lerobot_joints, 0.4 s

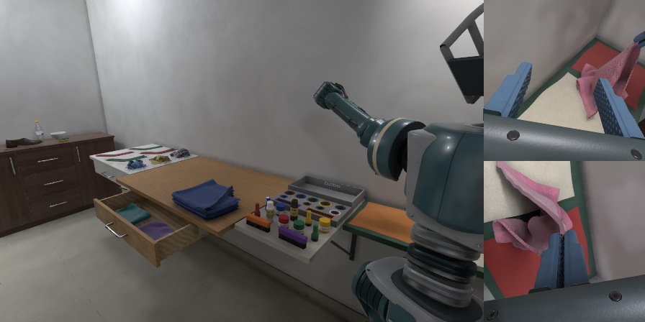R joints 89 17 -82 101 -112 83 -32, 489 30 1070, 40 19 -90, 81 38 44, 3. L joints 13 120 -36 134 73 15 -158, 419 289 1120, 76 -54 -36, -58 -81 0, 66. Torso joints 443. Base. Camera -654 -267 1403, 38 88 -29, 92 -40 -1
{"right_j1.pos": 89.1, "right_j2.pos": 17.3, "right_j3.pos": -82.1, "right_j4.pos": 100.7, "right_j5.pos": -111.5, "right_j6.pos": 83.4, "right_j7.pos": -32.2, "right_grip.pos": 3, "left_j1.pos": 13.2, "left_j2.pos": 120.1, "left_j3.pos": -36.5, "left_j4.pos": 134.5, "left_j5.pos": 73.5, "left_j6.pos": 15.0, "left_j7.pos": -158.0, "left_grip.pos": 60, "t1.pos": 442.8, "forward.pos": 0.0, "left.pos": 0.0, "turn_left.pos": 0.0}

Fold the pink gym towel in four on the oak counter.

{"right_j1.pos": 94.0, "right_j2.pos": 17.8, "right_j3.pos": -78.2, "right_j4.pos": 102.1, "right_j5.pos": -109.6, "right_j6.pos": 85.7, "right_j7.pos": -31.8, "right_grip.pos": 4, "left_j1.pos": 13.2, "left_j2.pos": 120.1, "left_j3.pos": -36.5, "left_j4.pos": 134.5, "left_j5.pos": 73.5, "left_j6.pos": 15.0, "left_j7.pos": -158.1, "left_grip.pos": 60, "t1.pos": 442.8, "forward.pos": 0.0, "left.pos": 0.0, "turn_left.pos": 0.0}
